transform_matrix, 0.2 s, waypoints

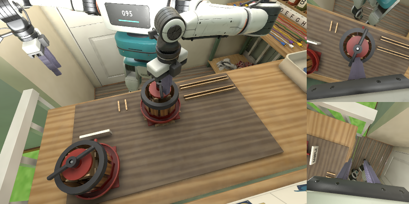R 398 -300 219, 0 0 -100, -78 -62 0, 46. L 411 239 229, -1 0 -100, -82 58 1, 0. Base. Camera 737 302 664, -51 -19 -84, -27 96 -5
right matrix: 0.620 -0.785 -0.002 0.398 -0.785 -0.620 -0.001 -0.300 -0.001 0.002 -1.000 0.219; gripper: 0.046
left matrix: -0.575 -0.818 -0.011 0.411 -0.818 0.575 -0.004 0.239 0.010 0.007 -1.000 0.229; gripper: 0.000
base: 0.000 0.000 0.000

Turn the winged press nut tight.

right matrix: 0.619 -0.785 -0.003 0.398 -0.785 -0.619 0.001 -0.301 -0.002 0.002 -1.000 0.219
left matrix: -0.376 -0.926 -0.003 0.414 -0.926 0.376 -0.002 0.179 0.003 0.001 -1.000 0.228
